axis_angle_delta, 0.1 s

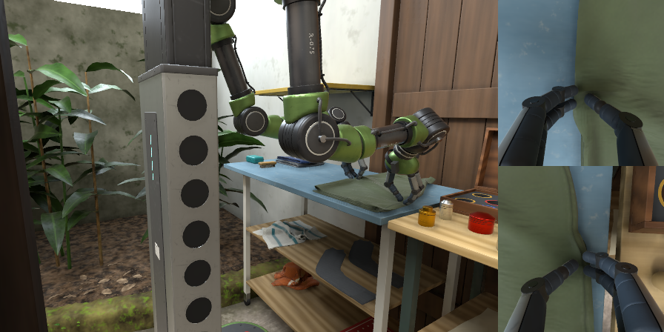R 499 -201 821, 30 4 -95, 14 -99 0, 6, tips 0 -12 145, 12 11 147, -12 10 146. L 604 71 828, 27 0 -96, 0 -100 -1, 9, tips 0 14 145, 12 -13 146, -12 -13 147. Base. Camera -326 -722 1073, 49 86 -18, 87 -50 0

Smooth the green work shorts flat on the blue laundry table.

right position: 0.0 0.0 -0.4; rotation: 0.84 -0.50 0.21 0.1; gripper: 0.8; thumb: 0.0 0.0 0.0; index: 0.0 0.0 0.0; middle: 0.0 0.5 0.3
left position: 0.0 0.0 -1.1; rotation: 0.08 -0.98 0.19 0.2; gripper: 1.1; thumb: 0.0 0.1 0.1; index: 0.0 0.0 0.0; middle: 0.0 0.0 0.0
base: 0.0 0.0 0.0
